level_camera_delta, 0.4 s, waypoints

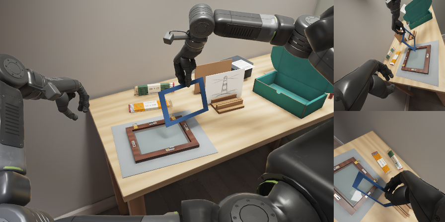R 56 429 733, 15 96 -24, -49 28 83, 0, tips 15 41 124, 24 53 125, 6 53 125, -10 43 56, -22 41 51. L -251 400 542, 8 98 16, -44 18 -88, 17, tips 15 -31 124, 23 -63 125, 6 -62 125, -10 -40 66, -22 -39 60. Base. Camera 608, -1 60 80, 100 2 0

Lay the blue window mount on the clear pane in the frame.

R411525449490490494501t501513495i499494498m499493497r500499500l501500501 L500499500500500500499t500500500i500500500m500501500r500500500l501500500 B500500500
